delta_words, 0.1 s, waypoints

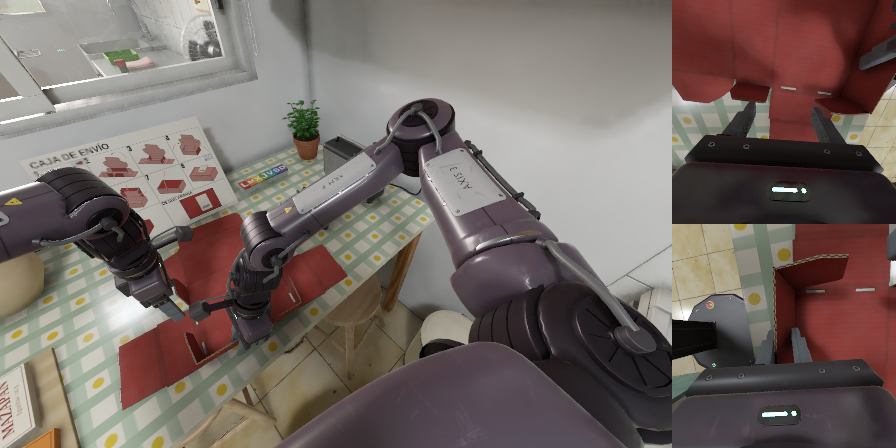R -204 554 183, -34 91 -26, -61 0 79, 21. L -350 492 253, 0 100 -1, 61 -1 -80, 80. Base. Camera 591, 0 72 70, 100 0 0

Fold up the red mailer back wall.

R right 1 down 1 near 1 tipaway 0 close 9 L left 23 down 1 away 30 tipaway 0 B500500500
